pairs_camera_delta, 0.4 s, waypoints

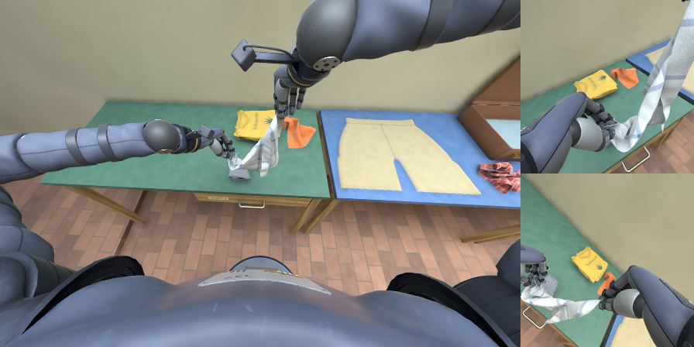R 51 -151 428, 0 53 85, -13 -84 52, 0, tips 16 44 126, 21 53 126, 4 48 126, -12 47 122, -28 49 109. L -100 -59 570, 41 56 72, -22 83 -52, 0, tips 16 -43 123, 21 -55 125, 4 -57 125, -13 -52 122, -28 -54 109. Base. Head 3 58. Camera 1526, 0 -53 -85

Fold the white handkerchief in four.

R: thumb thumb_x=+1 thumb_y=+18 thumb_z=-6 index index_x=-1 index_y=-14 index_z=-5 middle middle_x=+1 middle_y=-5 middle_z=-3 ring ring_x=+0 ring_y=+1 ring_z=+0 little little_x=+0 little_y=+0 little_z=+0 | L: grip=+10 thumb thumb_x=-2 thumb_y=+9 thumb_z=+2 index index_x=+0 index_y=-4 index_z=+0 middle middle_x=+0 middle_y=-2 middle_z=+0 ring ring_x=+0 ring_y=-8 ring_z=+0 little little_x=+0 little_y=-7 little_z=+0 | base forward=+0 left=+0 turn_left=+0.0 | head pan=-0.2 tilt=+0.0
